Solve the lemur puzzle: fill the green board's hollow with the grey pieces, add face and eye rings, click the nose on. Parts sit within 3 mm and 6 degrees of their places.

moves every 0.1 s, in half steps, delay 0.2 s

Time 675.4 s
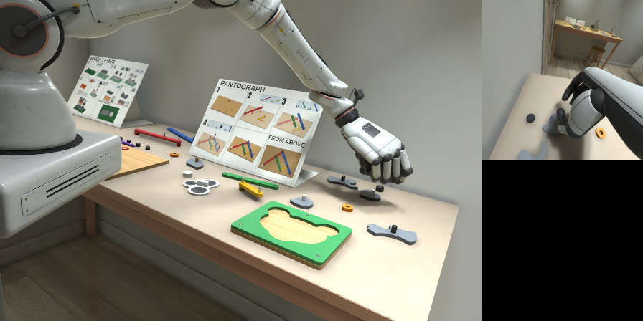C517 R604576477533592521563495422011t524543655i525590657m509561605r486557593l470555585e484468440

R498504499
R498500499
hold
hold
hold
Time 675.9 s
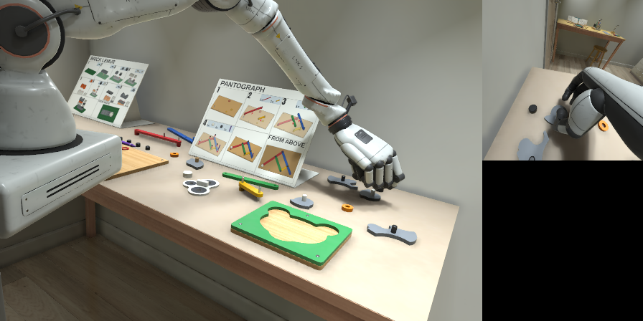C517 R603579479533592521563496422011t524543655i525590657m509561605r486557593l470555585e484469441

R500502497
R500508497500502500500
R498518499
R498522499t500503500i500497500
R497520498t500503499i500498499m500500499l501500499
R497516498t501505498i501496498m500500496r500500497l501501497
R498510499t500500499i500499500m500501500r499500500l501500500
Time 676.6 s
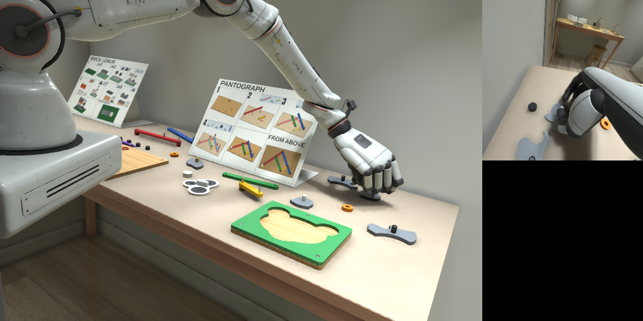C517 R603584479533592521562496422009t524545655i525589657m509561605r486557593l470555585e485473442

R498504499t500501500i500498500m500501500r500500499l500500499
Rt500502499i500496499m500500496r500501496l500500497
Rt500499500i500499500m500500502r500500501l500500501
Rt500501500i500498500m500500501r500500501l500500501
R498498499t500503501i500497501m500500504r500500504l500500503
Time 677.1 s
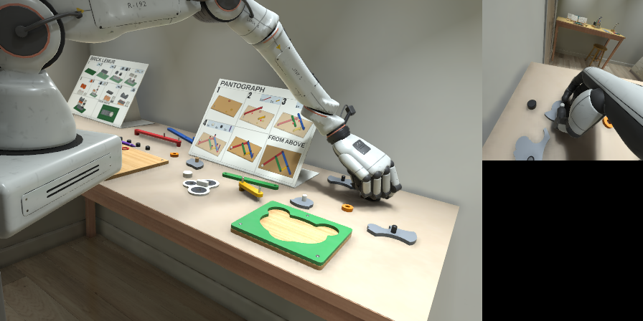C517 R603586479533592521562496422004t525548653i525585655m509562601r486558590l470556582e485474442

hold
Rt500504501i501496501
Rt500503500i501495500
Rt500503500i501495500
Rt500500499i500499499r500500499l501500499
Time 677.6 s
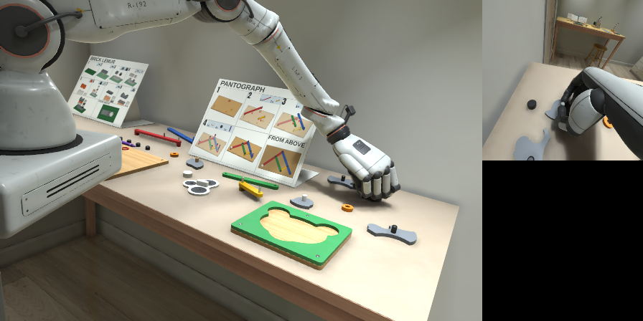C517 R603586479533592521562496422000t525551655i526582657m509561605r486557594l469556585e485474442

Rt500502498i500497497m500500497r500500497l501500497
Rt501505497i501495496m500499495r500500496l501500496
Rr500500496l501501496
Rt501506498i501495498m500500495r500500496l501501496
Rm500500495r500500496l501501497
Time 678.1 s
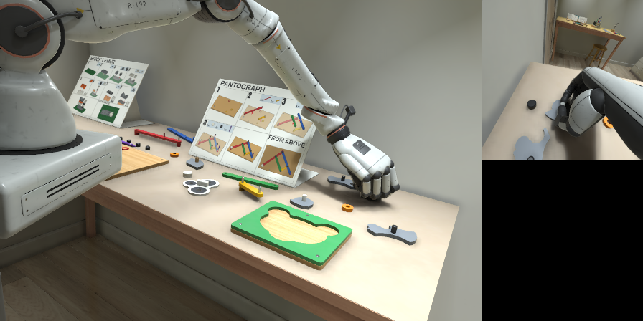C517 R603586479533592521562496422000t525552654i526580656m509561602r486557590l470556581e485474442

Rm500500496r500501496l500501497
Rt500505498m500500496r499501496l500501497
Rm500500496r499501496l500501497
R498496499m500500496r499501496l500501497
R498490499m500501497r500501497l500501497
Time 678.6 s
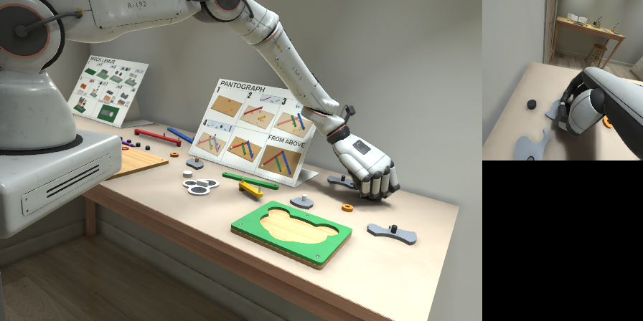C517 R603586479533592521562496422000t525552654i526580656m509561595r486558584l470558576e485474442

R498480499500498500500
R497458498500492500500m500502498r500502498
R495442493500482500500
R487442487499472502500
R481458485500466503500
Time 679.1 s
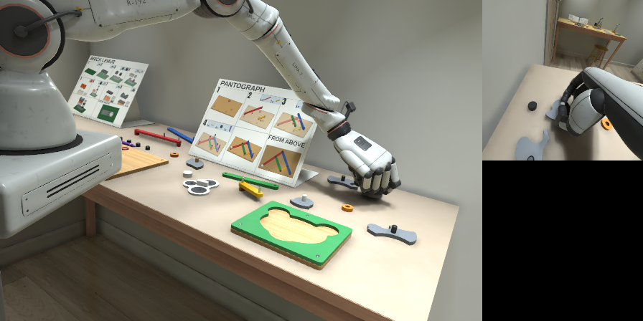C517 R603580479532592522566495425000t524552654i526580656m509563590r486560580l469559573e484467440

R480468484500464503500
R478476483500462503500
R475482483500462503500
R474484482500462503500
R474486482502462504500
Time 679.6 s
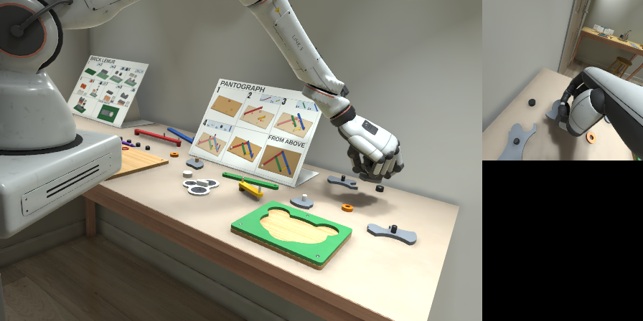C517 R598571475522593530587496450000t524552654i526580656m509563590r486560580l469559573e480452430

R474488482503462502500
R474490482502464501500
R472492481502466501500
R469492481503464500500
R465496480502464501500
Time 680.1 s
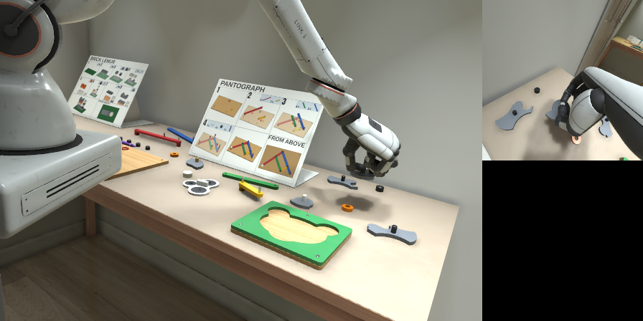C517 R590568471508593536599497487000t524552654i526580656m509563590r486560580l469559573e479444420

R462498478502464501500
R460500476503462500500
R459498475503462500500
R457498474503462500500
R455500473503462502500
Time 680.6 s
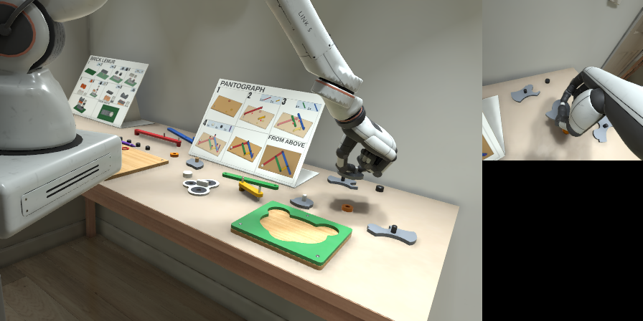C517 R580567465496593537598496522000t524552654i526580656m509563590r486560580l469559573e478441412

R454502471503462502500
R451502472502462501500
R448502472502462501500t502505498m500501499r499501499
R449502470502462501500
R448502469502462501500
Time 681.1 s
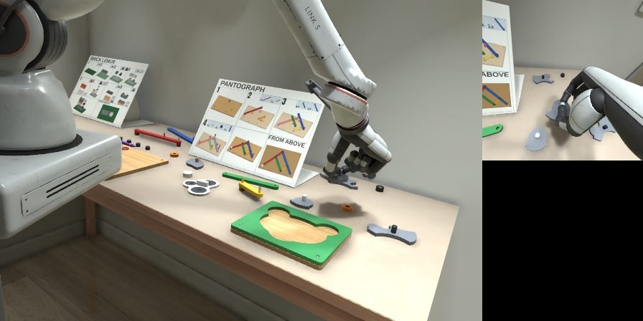C517 R568568458485593534586496551000t524552654i526580656m509563590r486560580l469559573e479440405

R449502470502462501500
R451502472500462503500
R451502472500462503500
R451504472500462503500
R451506472500460503500
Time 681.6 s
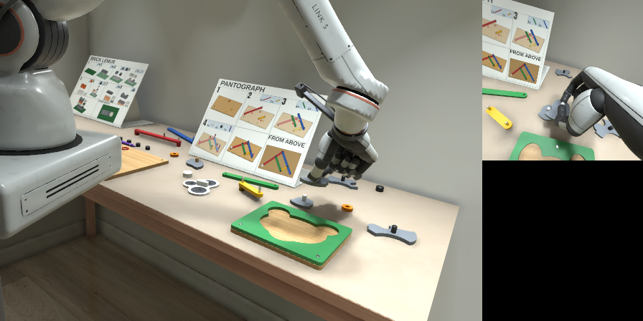C517 R554568450474593527562495578000t525552654i526580656m509564589r485561579l469559572e480441400

R453506473499460502500
R454506474500462500500
R456510475500464500500
R451518474500462503500
R451528474500464503500
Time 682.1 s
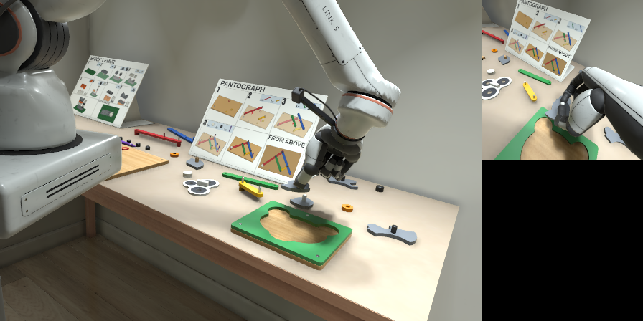C517 R539570441466593514527495596000t525552654i526580656m509564589r485561579l469559572e482444398

R466538481499478502500
R483542492499492502500
R494530498
R497514500499498502500
R500504500
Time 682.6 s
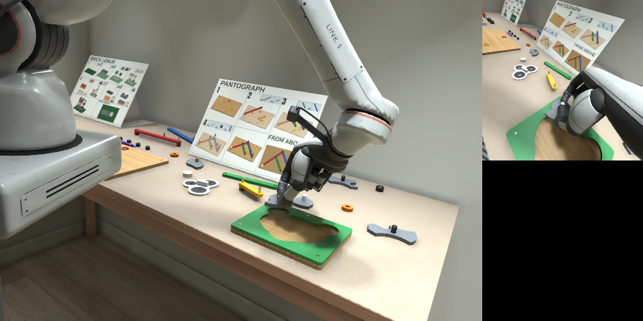C517 R531579437463593508510495599000t525552654i526580656m509564589r485561579l469559572e487449397

R499502502500500500500
hold
hold
hold
R498498499
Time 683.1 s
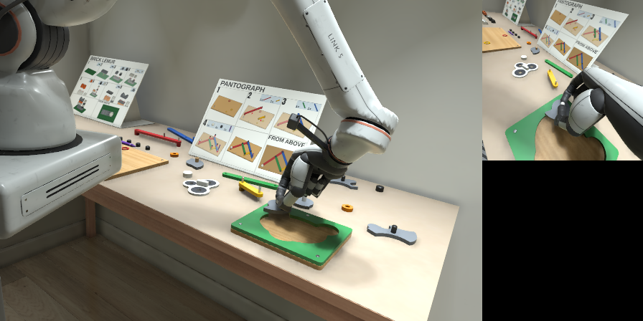C517 R532580437463592508510496599000t525552654i526580656m509564589r485561579l469559572e487450397

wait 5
R499500502
hold
hold
R499498502
hold
hold
R500502500501498498500
R501506498501496498500
R500508500
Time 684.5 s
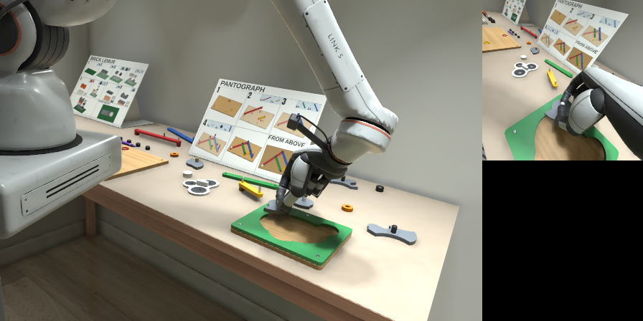C517 R532580437463593508509496599000t525552654i526580656m509564589r485561579l469559572e487450398

R500506500
R499506502
R497508500
R497508500
R499506502
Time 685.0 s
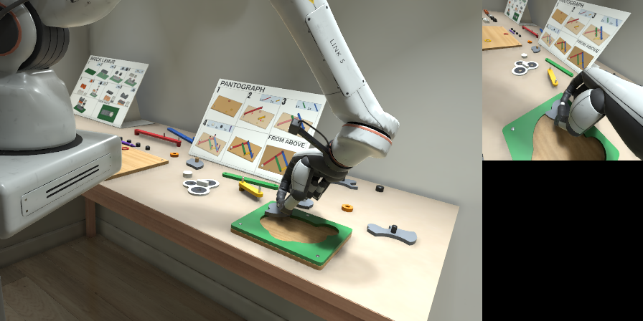C517 R532583437463593507508495600000t525552654i526580656m509564589r485561579l469559572e489452398

R499504502
R499504502
R499502502
Rt500504499i500497499
Rt500501500i500499500
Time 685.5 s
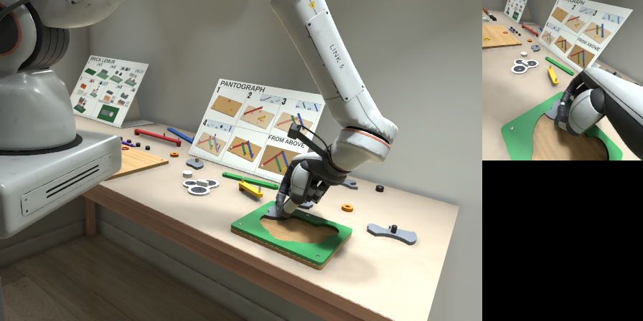C517 R532585437463593507508495600000t525552654i526580656m509564589r485561579l469559572e489453398

Rt500499500i500501500l500500501
R497500500i500501500l500500501
Rt500498500i500502500l501500500
Rt500498500i500503500l501500500
Rt501496500i500504500
Rt500497500m500500501r500500501
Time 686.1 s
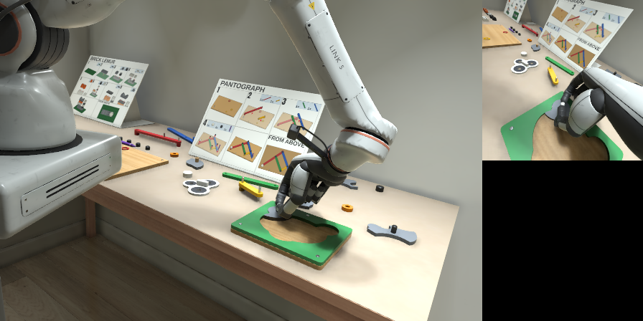C517 R532585438463593507508495600003t525549654i526583657m509564589r485561579l469559573e489453398

Ri499503500m500499507r500499502l500499502
Rm500499508r501497509l501496505
Rm499500508r500498506l501497508
Rm499500508r500496506l501500505
Rm500500503r500498505l501500504
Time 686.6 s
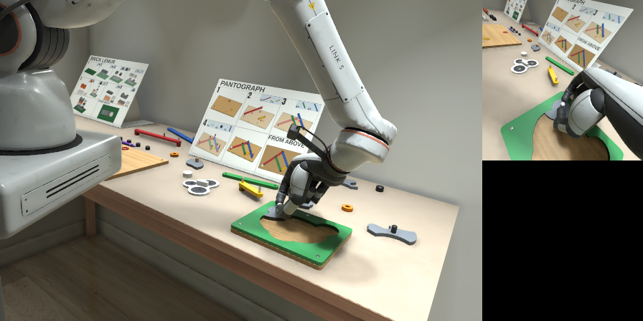C517 R532585438463593507508495600007t525546654i525587657m509563598r486558587l469556579e489453398

Rm500500503
Rm500500503r500500503l500500502
Rr500501502l500500502
R500492500m500500502r500501502l501500502
R500482500498502499500m500499502r500501502
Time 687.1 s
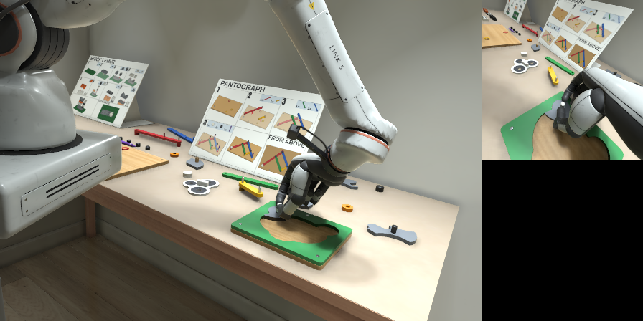C517 R532585438463593507508495600007t525546654i525587657m509563603r486556592l469556583e489453398

R500464503500508497500
R502454504501516498500t499497501i499503500
R507458508501528498500
R509472512501534498500
R512480514501538498500i500501500
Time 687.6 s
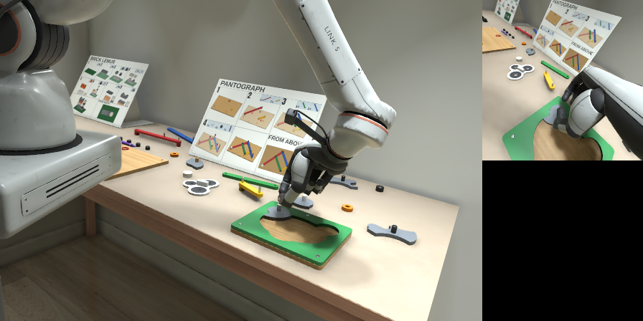C517 R533576439466593513524495597010t524544655i525590657m509562605r486557594l470556584e484445397

R515484517501538498500t500499500
R515488520501538498500
R514492521500538500500
R515494522498538499500
R517494524500538497500
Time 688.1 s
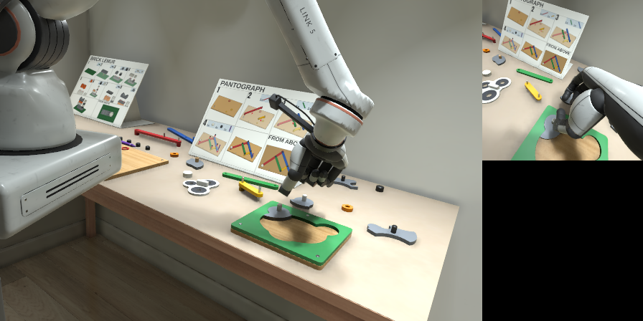C517 R538573444472593524553494584012t524543655i525591657m509562605r486557594l470556584e477438397

R519496525500538497500
R520498526500538497500
R521500529500538497500
R524500531498538496500
R526504535498538496500
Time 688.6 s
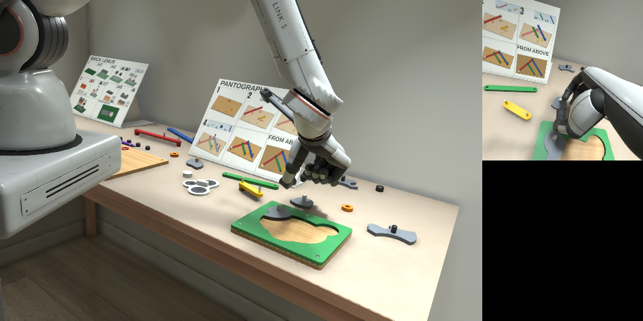C517 R544572451483593532580494560012t524543655i525591657m509562605r486557594l470556584e472433401

R526512535497536498500
R522520530498530499500
R517526526498522499500
R510524516498512499500
R502518507498504499500
